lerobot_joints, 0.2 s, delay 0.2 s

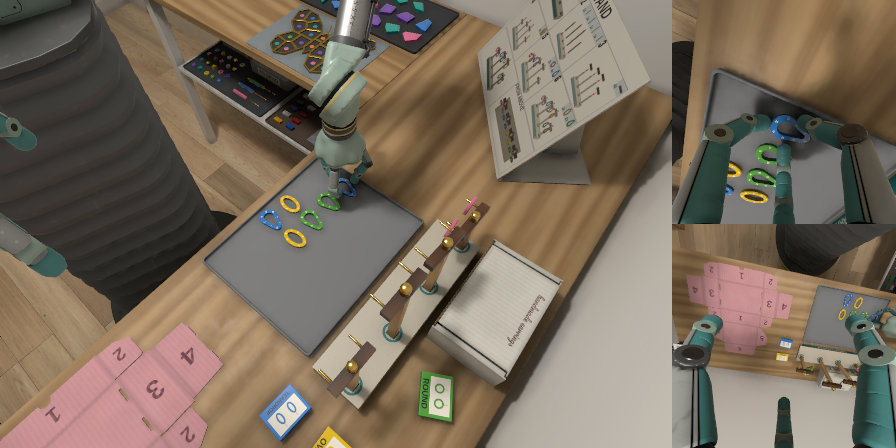R joints 106 10 -84 92 -116 122 132, 453 23 435, 0 0 -100, 0 100 0, 142, tips 0 -82 147, 71 41 147, -71 41 147. L joints 54 76 -101 111 76 -61 -43, 298 433 25, 0 0 -100, 27 96 0, 36, tips 0 26 147, 23 -13 147, -22 -13 147. Torso joints 495. Base. Camera 742 191 690, -46 23 -86, 50 87 -3
{"right_j1.pos": 106.2, "right_j2.pos": 9.8, "right_j3.pos": -83.7, "right_j4.pos": 91.6, "right_j5.pos": -115.7, "right_j6.pos": 121.8, "right_j7.pos": 132.0, "right_grip.pos": 100, "right_thumb_x.pos": 0.0, "right_thumb_y.pos": -81.8, "right_thumb_z.pos": 146.7, "right_index_x.pos": 70.7, "right_index_y.pos": 40.8, "right_index_z.pos": 146.7, "right_middle_x.pos": -70.7, "right_middle_y.pos": 40.8, "right_middle_z.pos": 146.7, "left_j1.pos": 53.9, "left_j2.pos": 76.1, "left_j3.pos": -101.2, "left_j4.pos": 111.1, "left_j5.pos": 76.1, "left_j6.pos": -60.6, "left_j7.pos": -43.0, "left_grip.pos": 26, "left_thumb_x.pos": 0.0, "left_thumb_y.pos": 26.2, "left_thumb_z.pos": 147.0, "left_index_x.pos": 22.8, "left_index_y.pos": -13.2, "left_index_z.pos": 146.8, "left_middle_x.pos": -22.3, "left_middle_y.pos": -13.2, "left_middle_z.pos": 146.9, "t1.pos": 495.5, "forward.pos": 0.0, "left.pos": 0.0, "turn_left.pos": 0.0}

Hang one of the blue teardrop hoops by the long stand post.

{"right_j1.pos": 106.2, "right_j2.pos": 9.7, "right_j3.pos": -83.7, "right_j4.pos": 91.6, "right_j5.pos": -115.7, "right_j6.pos": 121.8, "right_j7.pos": 132.0, "right_grip.pos": 100, "right_thumb_x.pos": 0.0, "right_thumb_y.pos": -81.8, "right_thumb_z.pos": 146.7, "right_index_x.pos": 70.7, "right_index_y.pos": 40.8, "right_index_z.pos": 146.8, "right_middle_x.pos": -70.7, "right_middle_y.pos": 40.8, "right_middle_z.pos": 146.8, "left_j1.pos": 53.4, "left_j2.pos": 75.6, "left_j3.pos": -101.3, "left_j4.pos": 110.4, "left_j5.pos": 75.7, "left_j6.pos": -59.9, "left_j7.pos": -43.2, "left_grip.pos": 25, "left_thumb_x.pos": 0.0, "left_thumb_y.pos": 23.7, "left_thumb_z.pos": 147.0, "left_index_x.pos": 20.8, "left_index_y.pos": -12.3, "left_index_z.pos": 146.8, "left_middle_x.pos": -20.4, "left_middle_y.pos": -11.8, "left_middle_z.pos": 146.9, "t1.pos": 495.6, "forward.pos": 0.1, "left.pos": -0.1, "turn_left.pos": 0.0}
